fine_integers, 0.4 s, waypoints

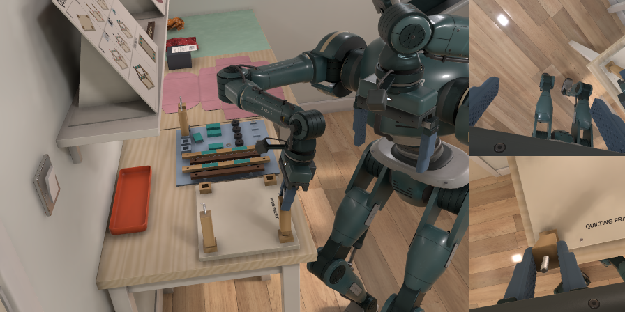R 436 -52 133, 21 -15 -97, -57 -82 1, 25. L 450 214 398, 0 0 -100, 0 -100 0, 110. Base. Camera 1051 571 840, -51 -66 -55, -76 65 -8
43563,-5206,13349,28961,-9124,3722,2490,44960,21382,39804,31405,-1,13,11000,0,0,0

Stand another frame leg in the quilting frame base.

43565,-5193,12278,28964,-9127,3730,0,44960,21380,39805,31405,-1,13,11000,-10,8,0
